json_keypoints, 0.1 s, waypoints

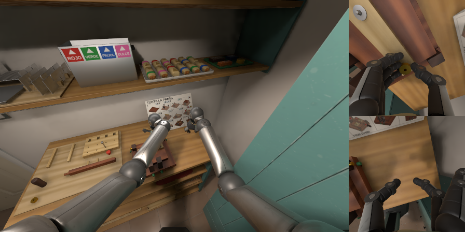R 700 -132 174, 30 -4 -95, 14 -99 8, 27, tips 0 -23 145, 23 101 130, 0 22 147, -23 101 131. L 644 116 110, 2 0 -100, 96 -30 2, 20, tips 0 18 145, 23 -16 146, 0 -20 148, -23 -18 147. Base. Head 0 41. Camera 141 0 811, 75 0 -66, 0 -100 0
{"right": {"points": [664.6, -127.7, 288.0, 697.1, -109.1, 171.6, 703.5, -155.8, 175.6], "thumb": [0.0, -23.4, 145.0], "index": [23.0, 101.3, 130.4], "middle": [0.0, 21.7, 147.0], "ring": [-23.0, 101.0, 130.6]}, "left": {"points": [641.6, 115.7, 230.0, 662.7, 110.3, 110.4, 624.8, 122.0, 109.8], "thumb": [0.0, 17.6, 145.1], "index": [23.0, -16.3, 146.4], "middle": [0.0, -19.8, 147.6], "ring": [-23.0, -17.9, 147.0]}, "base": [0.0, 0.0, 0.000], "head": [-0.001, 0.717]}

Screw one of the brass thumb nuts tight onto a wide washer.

{"right": {"points": [664.7, -127.6, 287.6, 697.4, -109.6, 171.2, 703.9, -156.1, 175.3], "thumb": [0.0, -23.6, 144.9], "index": [23.0, 103.1, 128.6], "middle": [0.0, 21.8, 146.9], "ring": [-23.0, 102.6, 129.0]}, "left": {"points": [642.4, 115.8, 230.0, 654.1, 112.4, 110.2, 634.7, 119.8, 109.8], "thumb": [0.0, -9.2, 129.1], "index": [23.0, -4.3, 140.7], "middle": [0.0, -3.7, 140.3], "ring": [-23.0, -4.0, 140.2]}, "base": [0.3, -0.3, -0.001], "head": [-0.006, 0.718]}
